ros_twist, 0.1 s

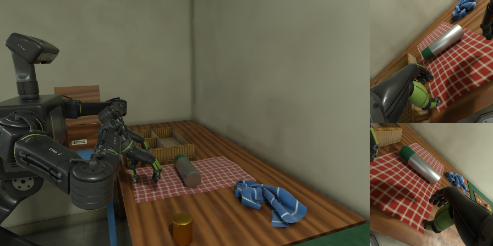R 399 -124 74, 0 0 -100, 100 7 0, 50, tips 15 14 124, 21 79 125, 4 79 125, -13 80 121, -27 82 109. L 380 88 76, 1 -1 -100, -100 -7 -1, 50, tips 15 -14 124, 21 -79 125, 4 -79 125, -12 -80 122, -27 -82 109. Base. Camera 352 -989 488, 22 95 -24, 97 -23 -2

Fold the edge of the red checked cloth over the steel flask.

right_twist: {linear: {x: 0.016, y: -0.001, z: -0.124}, angular: {x: 0.00, y: 0.00, z: 0.00}}
right_gripper: {position: 0.050}
right_thumb: {thumb_x: 0.000, thumb_y: 0.000, thumb_z: 0.000}
right_index: {index_x: 0.000, index_y: 0.000, index_z: 0.000}
right_middle: {middle_x: 0.000, middle_y: 0.000, middle_z: 0.000}
right_ring: {ring_x: 0.000, ring_y: 0.000, ring_z: 0.000}
right_little: {little_x: 0.000, little_y: 0.000, little_z: 0.000}
left_twist: {linear: {x: -0.008, y: 0.001, z: -0.125}, angular: {x: 0.00, y: 0.00, z: 0.00}}
left_gripper: {position: 0.050}
left_thumb: {thumb_x: 0.000, thumb_y: 0.000, thumb_z: 0.000}
left_index: {index_x: 0.000, index_y: 0.000, index_z: 0.000}
left_middle: {middle_x: 0.000, middle_y: 0.000, middle_z: 0.000}
left_ring: {ring_x: 0.000, ring_y: 0.000, ring_z: 0.000}
left_little: {little_x: 0.000, little_y: 0.000, little_z: 0.000}
cmd_vel: {linear: {x: 0.000, y: 0.000}, angular: {z: 0.00}}
